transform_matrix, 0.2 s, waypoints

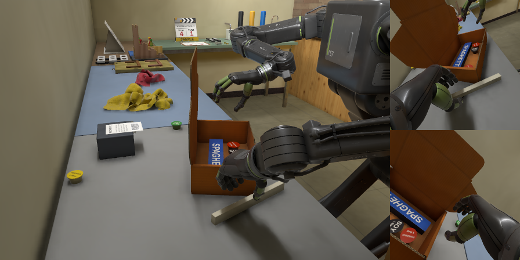R 433 -18 142, 47 2 -88, 88 5 47, 59, tips 15 10 124, 21 83 126, 4 84 125, -13 84 121, -28 85 109. L 440 353 71, -16 -25 -96, -55 83 -13, 41, tips 15 -19 124, 21 -75 126, 4 -75 125, -13 -73 122, -28 -76 110. Base. Camera 583 891 454, -4 -91 -41, -100 5 0
right matrix: -0.054 0.881 0.469 0.433 0.998 0.051 0.020 -0.018 -0.006 0.470 -0.883 0.142; gripper: 0.059; thumb: 0.015 0.010 0.124; index: 0.021 0.083 0.126; middle: 0.004 0.084 0.125; ring: -0.013 0.084 0.121; little: -0.028 0.085 0.109
left matrix: -0.821 -0.549 -0.157 0.440 -0.505 0.826 -0.249 0.353 0.266 -0.126 -0.956 0.071; gripper: 0.041; thumb: 0.015 -0.019 0.124; index: 0.021 -0.075 0.126; middle: 0.004 -0.075 0.125; ring: -0.013 -0.073 0.122; little: -0.028 -0.076 0.110
base: 0.000 0.000 0.000

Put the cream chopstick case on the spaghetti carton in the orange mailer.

right matrix: -0.054 0.881 0.469 0.433 0.999 0.051 0.020 -0.018 -0.006 0.470 -0.883 0.142; index: 0.021 0.084 0.126
left matrix: -0.829 -0.549 -0.104 0.448 -0.516 0.823 -0.237 0.347 0.216 -0.143 -0.966 0.058; gripper: 0.042; index: 0.021 -0.075 0.125; middle: 0.004 -0.076 0.125; ring: -0.013 -0.076 0.122; little: -0.028 -0.078 0.109
